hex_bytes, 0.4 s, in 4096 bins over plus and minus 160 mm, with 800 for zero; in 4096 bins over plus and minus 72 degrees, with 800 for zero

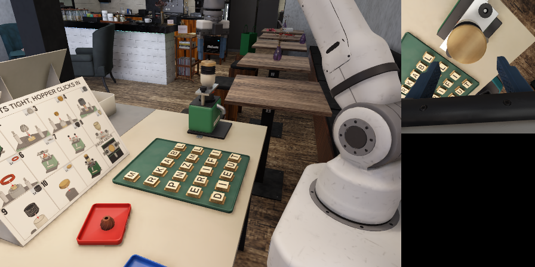R 44 187 993, -1 100 1, 90 0 44, 78. Base. Camera 500, 1 46 89, 100 -2 0

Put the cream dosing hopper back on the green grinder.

41D7FB6D3800800800497800800800
